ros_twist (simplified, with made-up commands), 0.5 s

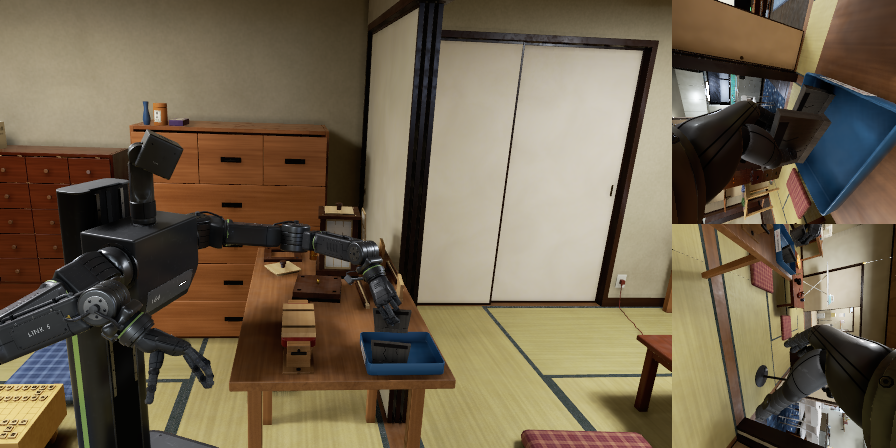R 449 -419 960, 44 -37 -82, 65 76 0, 81, tips 13 -10 103, 18 89 104, 3 90 105, -11 90 102, -24 88 86. L 716 161 884, 55 16 -82, -27 96 0, 7, tips 12 -29 105, 21 -49 105, 5 -49 105, -9 -36 47, -18 -35 42. Base. Camera 938 -1068 1492, -30 92 -27, 95 32 4

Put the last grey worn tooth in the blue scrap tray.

right_twist: {linear: {x: 0.000, y: 0.000, z: 0.000}, angular: {x: 0.00, y: 0.00, z: 0.00}}
right_gripper: {position: 0.081}
right_thumb: {thumb_x: 0.000, thumb_y: 0.000, thumb_z: 0.000}
right_index: {index_x: 0.000, index_y: 0.000, index_z: 0.000}
right_middle: {middle_x: 0.000, middle_y: 0.000, middle_z: 0.000}
right_ring: {ring_x: 0.000, ring_y: 0.000, ring_z: 0.000}
right_little: {little_x: 0.000, little_y: 0.000, little_z: 0.000}
left_twist: {linear: {x: 0.002, y: 0.004, z: -0.076}, angular: {x: -0.07, y: 0.00, z: 0.02}}
left_gripper: {position: 0.000}
left_thumb: {thumb_x: 0.000, thumb_y: 0.000, thumb_z: 0.000}
left_index: {index_x: 0.000, index_y: 0.000, index_z: 0.000}
left_middle: {middle_x: 0.000, middle_y: 0.000, middle_z: 0.000}
left_ring: {ring_x: 0.000, ring_y: 0.000, ring_z: 0.000}
left_little: {little_x: 0.000, little_y: 0.000, little_z: 0.000}
cmd_vel: {linear: {x: 0.000, y: 0.000}, angular: {z: 0.000}}
